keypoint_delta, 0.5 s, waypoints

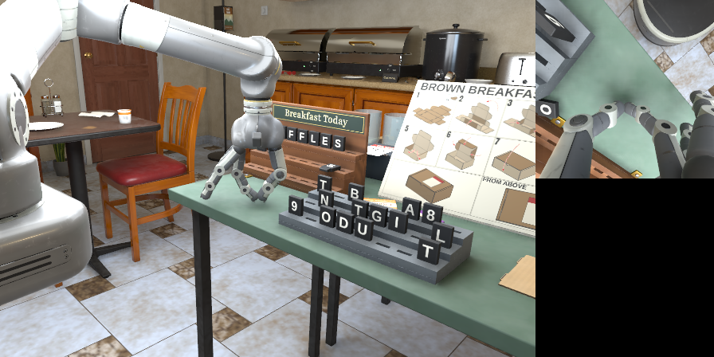R -19 310 913, 0 100 0, -100 0 5, 0, tips 0 -12 176, 30 110 168, 0 8 178, -30 110 168. Base. Camera 340, 0 29 96, 100 -1 0

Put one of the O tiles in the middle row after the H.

R499460500500501501500501501t500502499i500501500m500497498r500500500 B500500500
